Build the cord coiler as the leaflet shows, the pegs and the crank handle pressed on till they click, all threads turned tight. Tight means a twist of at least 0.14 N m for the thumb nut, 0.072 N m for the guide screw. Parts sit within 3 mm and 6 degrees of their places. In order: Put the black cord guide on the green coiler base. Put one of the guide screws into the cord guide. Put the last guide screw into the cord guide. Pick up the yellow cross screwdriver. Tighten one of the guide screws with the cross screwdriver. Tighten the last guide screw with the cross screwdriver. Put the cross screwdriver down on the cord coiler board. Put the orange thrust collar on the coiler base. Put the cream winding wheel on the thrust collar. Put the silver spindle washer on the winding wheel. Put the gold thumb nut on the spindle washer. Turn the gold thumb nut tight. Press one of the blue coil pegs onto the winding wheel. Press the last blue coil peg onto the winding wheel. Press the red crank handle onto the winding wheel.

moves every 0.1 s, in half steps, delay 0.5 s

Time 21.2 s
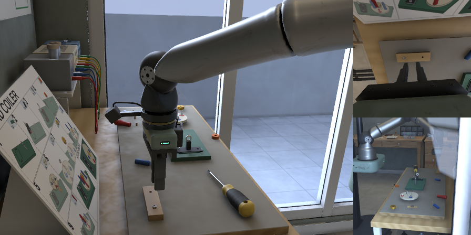C519 R492590402500600500472500596020e569501363

hold
R499504502
R499512502
R500524500
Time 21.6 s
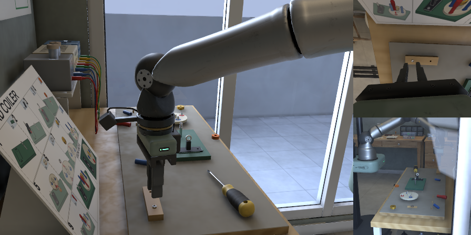C519 R492590399500600500468500595020e570502363

R500530500
R499530502
R499524502
R500516500
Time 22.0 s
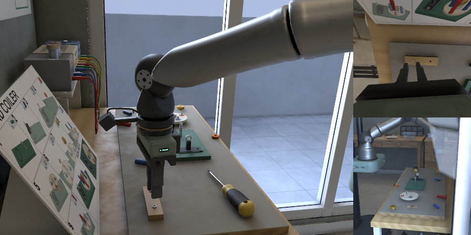C519 R492591399500600500468500595020e569502363

R500510500
hold
hold
R500500500498500499480
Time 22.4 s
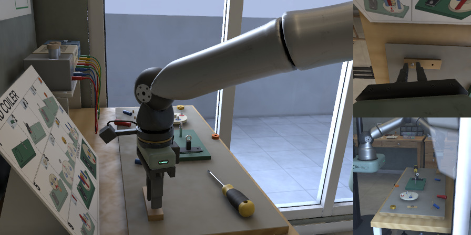C519 R492598399500600500468500595020e567505363

hold
hold
hold
hold
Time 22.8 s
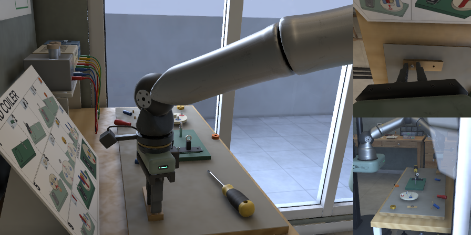C519 R492599399500600500468500595020e567506363

hold
R500494500
R500488500
R500484500
R501482503
R503480510
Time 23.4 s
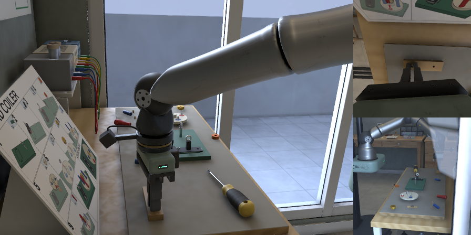C519 R492599399500600500468501595008e567506363

R508478520
R515464541e507478511
R523450561e508466518
R527442573e508458526
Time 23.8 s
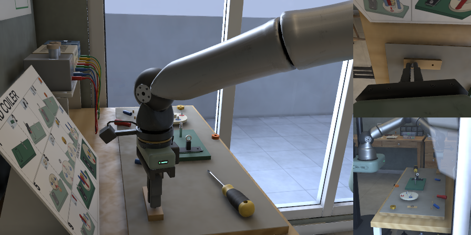C519 R492596399500600500468501595008e568504363

R527440580e506458532
R529440580e505460534
R530440581
R529440580
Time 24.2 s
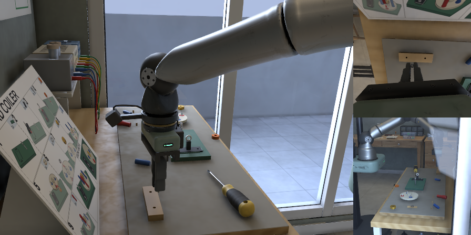C519 R495588408500600499468501595008e569498366

R527438580
R529438580
R530440581
R529440580e502476541
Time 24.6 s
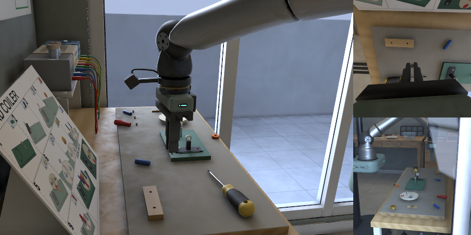C519 R502574426500600499468501595008e570489374

R529440580e500480540
R527444578
R525456573
R520490556
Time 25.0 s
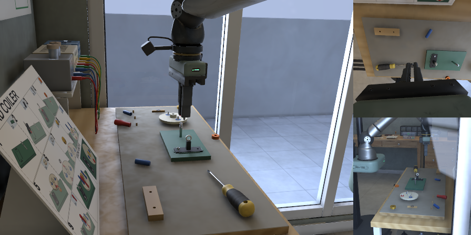C519 R508560444500600499468501595008e572480384

R514524539
R507556522
R504578512
R504586508
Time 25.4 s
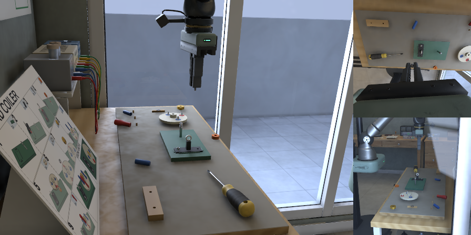C519 R514548461500600499468501595008e572476393

R504586508e468532501
R503586510e467536503
R501586509e469534508
R504584508e471534511
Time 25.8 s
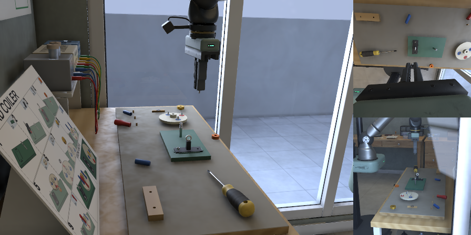C519 R516559467501600499468501595008e568479396

R502576507e473532511
R502558505e480526510
R501536503
R502516501
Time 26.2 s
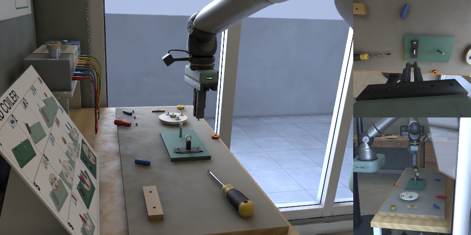C519 R517579469501600499468501595008e560486398

hold
hold
hold
R497504501
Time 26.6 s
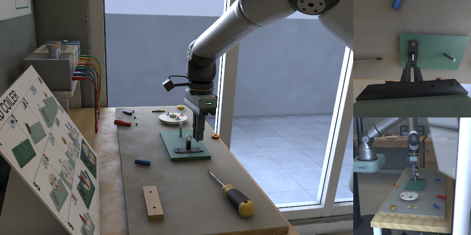C519 R518592470501600499468501595008e556492400

R499508502
R500512500
R500516500
R500516500
R500512500
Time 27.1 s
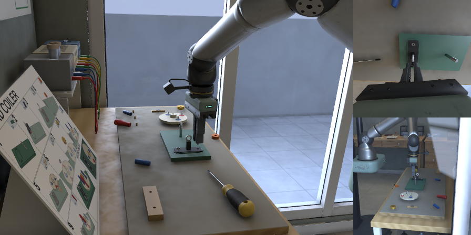C519 R518593470500600500468501595008e555492400

R502508501
R500506500
R500504500
hold
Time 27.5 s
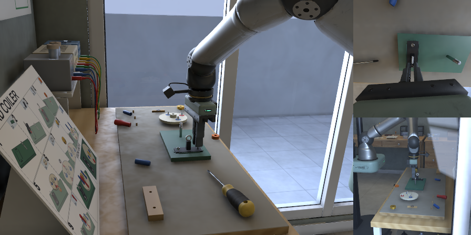C519 R518596470501600499468501595008e554494401

hold
R499502502500532500500
R499502502500564500500
R500502500500574500500e490526481
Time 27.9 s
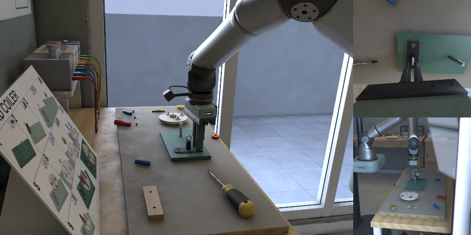C519 R518597470501600499468501595008e554494401

R500502500500574500500
R500502500500574500500
R500502500502570501500
R500502500501544498500
hold
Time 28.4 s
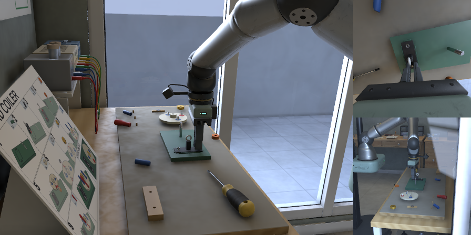C519 R518597470500600499506501600008e553497398

R498502499500502500500
hold
R498502499500500500512
hold
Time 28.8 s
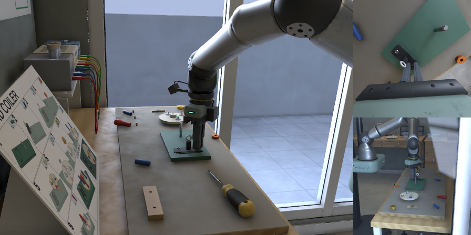C519 R518597471500600499550501586008e552501396

hold
hold
hold
hold
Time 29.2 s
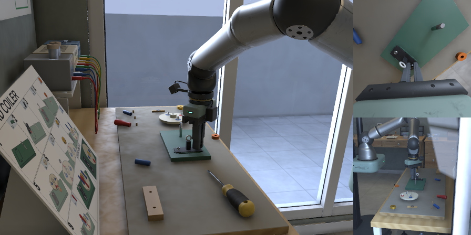C519 R518597470500600499552501586016e551501396

R500490500
R501480498501500503505
R503474486504504506500
R508476473507508511512e527480454
R509486458513512517500
R511496446515516522510
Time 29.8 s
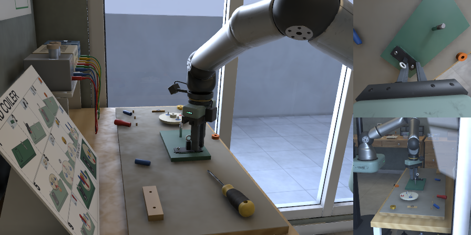C519 R518597470500600499551501586020e552501396

R513500441517518523500
R512502443519518524506
R515502441520518522500
R516500442520518520500e569512408
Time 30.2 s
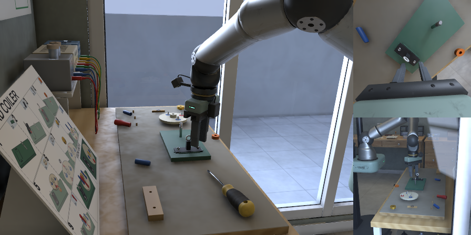C519 R519592466493600503555501584036e558496386

R515500441522520521500
R515502441524520521500
R516500442522518521500
R518500443523516519500e589552417
